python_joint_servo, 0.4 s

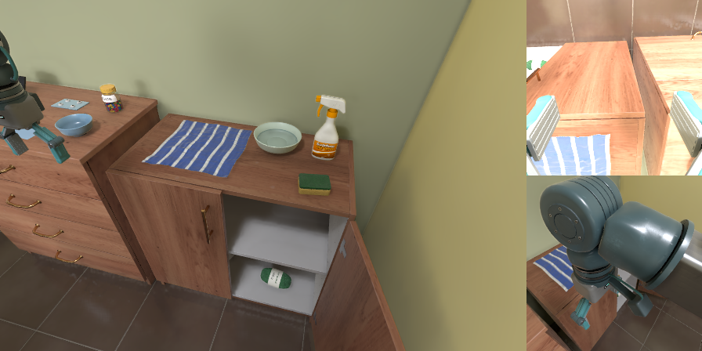R joints -13 108 165 126 0 -108 13, 744 161 1005, 0 0 -100, 0 100 0, 96. Torso joints 506. Base. Camera 404 -398 1360, 74 15 -65, 22 -97 3
arm.servo_j([-0.229, 1.891, 0.165, 0.126, 0.000, -1.891, 0.229])
arm.gripper.move(0.096)
torso.move(0.506)
base.move(0.000, 0.000, 0.000)

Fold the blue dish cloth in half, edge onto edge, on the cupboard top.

arm.servo_j([-0.228, 1.888, 0.166, 0.127, 0.000, -1.891, 0.228])
base.move(0.009, 0.000, 0.000)
